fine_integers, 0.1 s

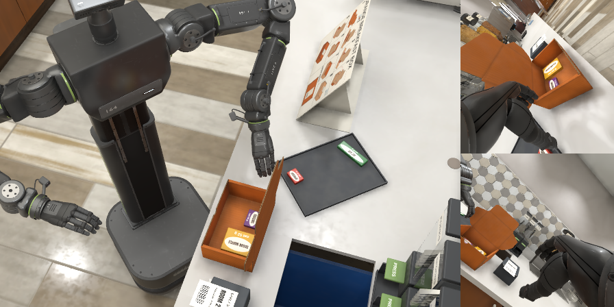R 364 -260 1153, 50 41 -76, 59 49 65, 62, tips 13 2 105, 18 76 105, 4 77 105, -10 77 102, -23 78 91. L 380 270 1016, 12 12 -99, -84 54 -4, 73, tips 13 4 104, 17 -82 105, 3 -82 106, -11 -83 102, -23 -82 89. Base. Camera 1073 -237 2323, -49 28 -83, 54 84 -3
36361,-26006,115286,11478,24451,8934,6185,1252,196,10450,1790,7603,10530,354,7678,10478,-1029,7696,10234,-2335,7809,9055,38001,26991,101573,-14355,26097,667,7317,1268,376,10435,1734,-8192,10521,296,-8210,10554,-1052,-8251,10236,-2326,-8238,8874,0,0,0

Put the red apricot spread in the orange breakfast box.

36398,-26044,115268,11494,24453,8945,6180,1260,206,10495,1786,7615,10529,359,7668,10476,-1038,7758,10233,-2339,7827,9110,34944,32407,101723,-16801,25296,407,7336,1276,396,10438,1730,-8189,10523,299,-8228,10554,-1046,-8224,10231,-2294,-8292,8821,8,-7,-3
